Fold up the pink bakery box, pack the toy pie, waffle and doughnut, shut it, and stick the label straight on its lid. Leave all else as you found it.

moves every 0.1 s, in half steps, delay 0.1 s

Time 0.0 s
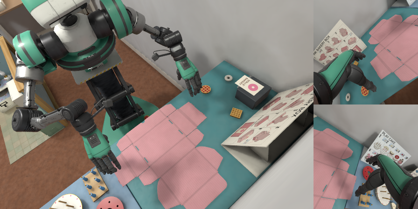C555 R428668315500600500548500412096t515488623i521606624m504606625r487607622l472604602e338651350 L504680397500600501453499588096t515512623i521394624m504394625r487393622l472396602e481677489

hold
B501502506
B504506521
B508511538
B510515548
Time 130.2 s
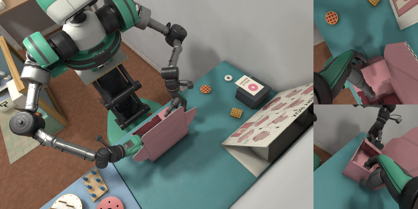C555 R445713341522596519576470558032t515523624i523570625m506570626r491539565l479539560e345647342 L489703371465567434444429458087t508524617i521422625m503422624r490459566l479461560e498668475

Lm500511500
Rr499501510 Lm502507502
L495502492t500497502m504504503
Rt500501500r499502510 Lt501487505m505502502
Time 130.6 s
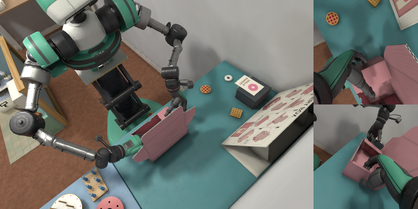C555 R445713341522595520576470558032t515523624i523570625m506570626r490539564l479539560e345647342 L489703372465567434444429458086t508524617i521422625m502424626r490459566l479461560e498667475

Rr500502510 Lt503480506m505502500
Rr500502510 Lt505473506m502502498
Lt505474503m498500497
Lt503480501m495500497
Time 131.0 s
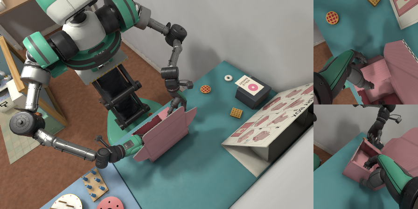C555 R445713341522595520576470558032t515523625i523570625m506570626r490540565l479539560e345647342 L488703371465567434444429458064t512500625i521422625m507420627r490459566l479461560e498668475

Lm494502497
Lt501495499m495507497
Lm497511497
Lm500513499
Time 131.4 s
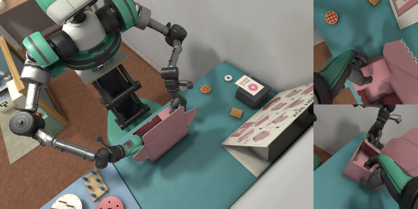C555 R445713341522595520576470558032t515523625i523570625m506570626r490540565l479539560e345647342 L488703371465566434444429458049t514484625i521422625m501419624r490459566l479461560e498668474

Lm503511501
Lm506508502
Rr499501509 Lm505509502
Lm505510501
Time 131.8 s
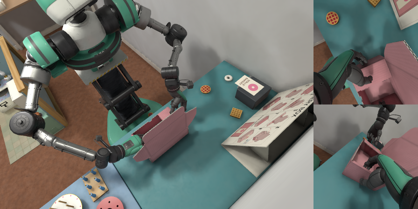C555 R445713341523595520576470557032t515523625i523570625m506570626r490540565l479539560e345647342 L489703372465567434444429458047t515484624i521422625m504422626r490459566l479461560e498668475

Lt500498500i503502500m501501499
L497504490505500494500t500496500i503504500m500501498
L495506490513500483500t500496500i502505500
Rr500501509 L495508490518500476500t500496500i500505500
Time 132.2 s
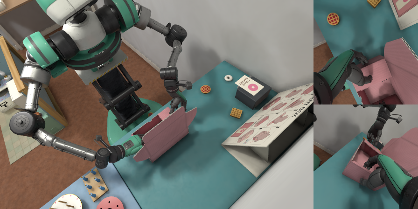C555 R445713341522595520576470557032t515523625i523570625m506570626r490540565l479539560e345647342 L488703371468570436441432455044t515481624i524425626m507421626r490459566l479461560e498667473

L495510490522500472500t500496500i500506500
L495512492524500470500i500501500m500501500
L495512492524500470500t500497500e492490449
L497512492524500472500t500494499i499504499m500504499r500500499l500500499e492488449
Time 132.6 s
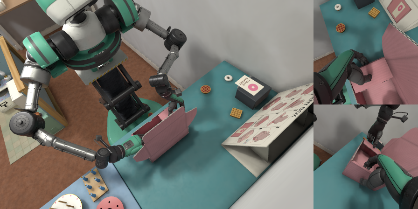C555 R445713341522595520576470558032t515523625i523570625m506570626r490540565l479539560e345647342 L487705371484584448429454447037t515478624i524428626m506423625r490459566l479461560e496667464

L499512492524498470500t500496499i499505499r500500497l500499498
L500512494522498472500t500496499i500506499m500504499
L498510494520500474500m500503500l501499498
Rr500500509 L498510494516500479500t500497500i500504500r500500498e493482462
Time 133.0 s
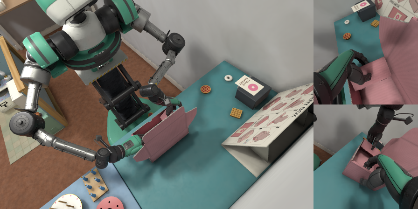C555 R445713341522595520576470558032t515523625i523570625m506570626r490540565l479539560e345647342 L487707371503593463422478441030t515474624i524431625m506427624r490459564l478460558e494665453

L500510496513500483500t500497500e503470468
L504508498511500489500t500496500i499505500m500502500e506470475
L504508498507500493500t500495499i499506499m500503499l500500499e505478484
L506506498504500496500t500494499i499506499m500503499r500500499e503486492
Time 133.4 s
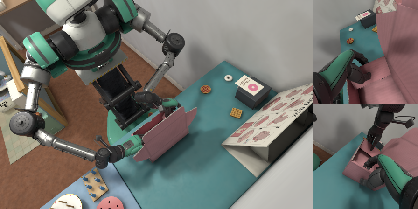C555 R445713341522595520576470558032t515523625i523570625m506570626r490539565l479539560e345647342 L488708371514595471421493439026t515472624i524433625m506430625r490459563l479460557e494660446

Lt500493498i499507498m500503499
L506504500502500500500t500492499m500503500r500499499l500500499
L506506500504500498500t500492498i500507498r500499499
Lt500492498i500507498m500503499r500499498l500500499
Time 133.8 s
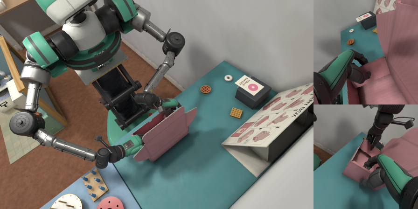C555 R445713341522595520576470558032t515523625i523570625m506570626r490539565l479539560e345647342 L488708371516595472421495439019t515469623i523436625m506433624r490459561l479460556e494658445

Rr500500508 L504504498t500490497i499507499m500504499l500499499
L506504500502500500500t501489497i499508499r500500498l500499498e504494500
L506506500502500498500t501489497m500503500e506490498
L506508500504500498500t501487496i499508498m500504499e504492496
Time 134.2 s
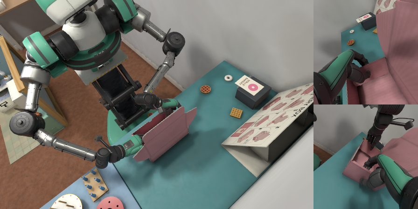C555 R445713341522595520576470558032t515523625i523570625m506570626r490539565l479539560e345647342 L489708372517595474421497439014t515467623i523439625m506437623r490458559l478459554e494658445

L506510500504500498500t501485495i499508497m500504499r499499499e500496496
L508512499t501483495i499508498m500504499
L508516501t501482494i499509497
L508518501502500500500t502481493m499503499r500500499l500500499
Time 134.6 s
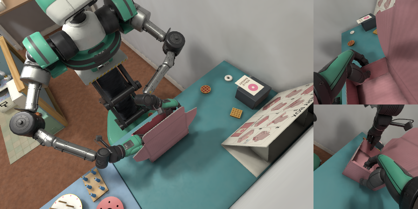C555 R445713341522595520576470558032t515523625i523570625m506570626r490539565l479539560e345647342 L489709372519595474420499439011t515467623i524441624m506440623r490458558l478459553e494656444

L508520501t502479493i498509497m499503499
Lt502478492m500504499
Rr500501508 Li498509497r500499499
Lt502477491i498510496m500505498l501499499
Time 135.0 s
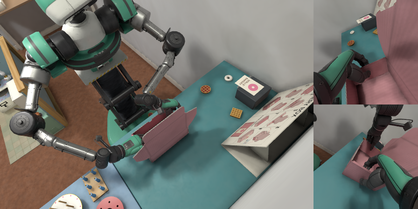C555 R445713341522595520576470558032t515523625i523570625m506570626r490539565l479539560e346647342 L489709372519595474420499440010t516466623i524441624m506440623r490458558l478459552e494656444

hold
L508520501504500500500
L506522498509504491500e493498487
L502526496517508483500t502476490i498511496m500505498r500500499l500500499e489482469
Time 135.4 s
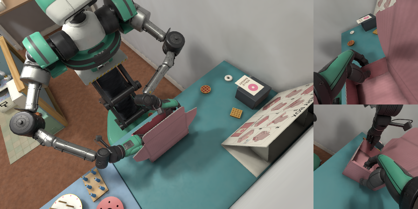C555 R445713341522595520576470558032t515523625i523570625m506570626r491540565l479539560e346647342 L489709372520595475420500440010t516466623i523441624m506441622r490457557l479458552e494657444

L500530496518510478500e486468457
Rr499500507 L500532496518508478500e482464453
L500532496518506478500e476468452
L498532496516504481500e470476454
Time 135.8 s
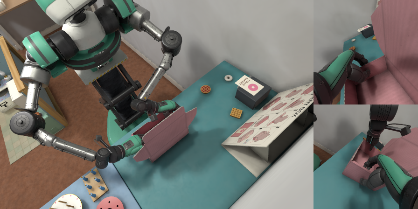C555 R445713341522595520576470558032t515523625i523570625m506570626r490540565l479539560e346647342 L489710372534593484418521446006t516463622i523441624m506442622r490456555l478458551e492649436

L498534494513502483500t502479492i498513496m499505499e469484460
L498532494509502483500e467490465
Lt502479491i498514495m499506498e476500478
L500530496
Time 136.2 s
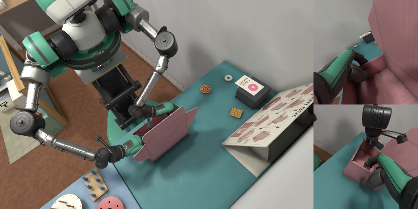C555 R445713341522595520576470558032t515523625i523570625m506570626r490539565l479539560e346647342 L489711372544589493421535451005t516461622i523440625m506442623r490456556l478458550e487643428

L500528496498500498500
Rr501500507
L500530496
L498532496500500494500e483508487
L498534494503500490500e472504476
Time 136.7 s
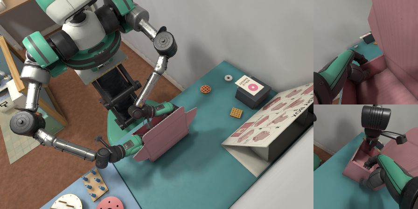C555 R445713341522595520576470558032t515523625i523570625m506570626r491540565l479539560e346647342 L489711372545589493421536451005t516461622i524440625m505442622r490456556l478458551e486642427

L496536494505500486500e466506475
Rr499500508 L498536494505500486500e464510477
L498536494503500490500e470512482
L498534494499500492500e477514488
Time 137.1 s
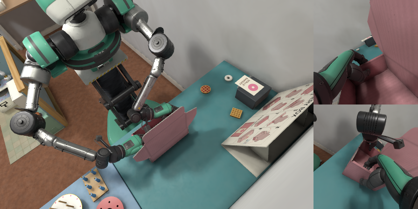C555 R445713341522595520576470558032t515523625i523570625m506570626r490539565l479539560e346647342 L489711372552585498424545453005t517461622i524440625m505442623r489455557l478458551e482640422

Le483516493
hold
hold
Lt501489496i499508498m500504499r500501500
Rt501500499 Lt500501500i500501500m500501500r500500501
